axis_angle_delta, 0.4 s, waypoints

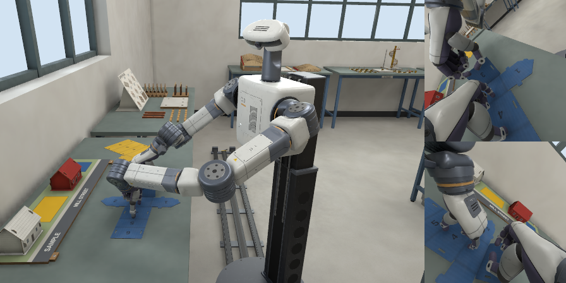R 527 -104 79, 4 -1 -100, 93 -36 4, 6, tips 19 32 108, 18 61 108, 6 43 74, -10 40 66, -21 39 60. L 566 -25 15, 0 0 -100, 40 92 0, 47, tips 14 -5 124, 15 -89 124, 6 -44 74, -10 -40 66, -21 -39 60. Base. Camera 721 1020 673, -37 -86 -36, -92 39 2

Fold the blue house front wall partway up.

right position: -3.6 2.0 0.4; rotation: 0.00 -0.01 1.00 17.6; gripper: 0.5; thumb: -0.2 0.1 -0.2; index: 0.0 0.0 0.0; middle: 0.0 0.0 0.0; ring: 0.0 0.0 0.1; little: 0.1 0.0 0.0
left position: 0.2 0.6 0.4; rotation: 0.12 0.83 -0.54 0.5; gripper: 4.5; thumb: -0.2 -0.3 0.1; index: 0.1 -0.2 0.0; middle: 0.0 0.0 -0.1; ring: 0.0 0.0 0.0; little: -0.1 0.0 -0.1
base: 0.0 0.0 0.0
